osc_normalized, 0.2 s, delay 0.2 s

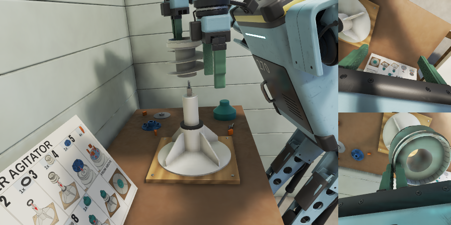R 392 -71 435, -1 0 -100, -32 95 0, 7. L 341 265 380, 0 0 -100, 0 100 0, 110. Base. Camera 442 800 507, 1 -93 -36, -100 3 -9

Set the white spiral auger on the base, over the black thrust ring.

[0.000, 0.000, 0.000, 0.000, 0.000, 0.000, 1.00, 0.000, 0.000, 0.000, 0.000, 0.000, 0.000, -1.00, 0.000, 0.000, 0.000]
